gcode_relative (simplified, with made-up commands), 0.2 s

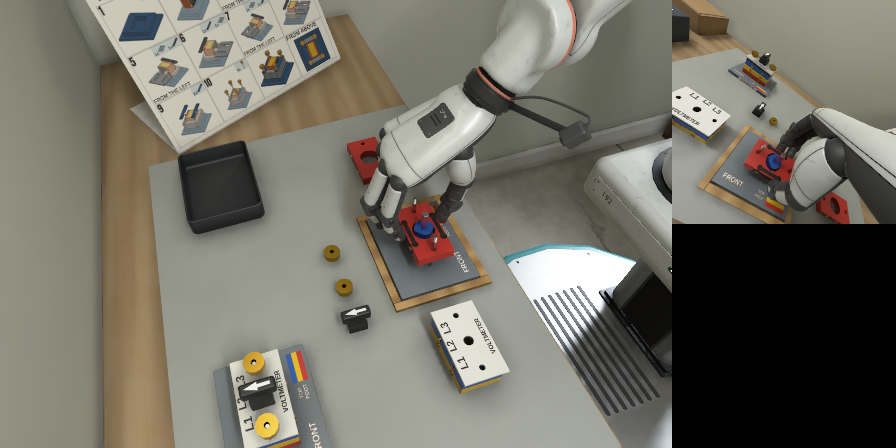R 493 -89 873, 0 0 -100, 100 -2 0, 48, tips 21 30 176, 34 100 178, 9 100 178, -14 57 87, -30 57 78. Camera 712 295 1426, -15 -59 -79, -95 30 -5

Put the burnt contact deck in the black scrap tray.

G91 G1 X-0.2 Y-0.2 Z25.9 A0.0 B0.0 C0.0 S33.6
M100 (ring) -0.4 0.5 -1.4
M100 (little) -0.3 0.5 -1.3
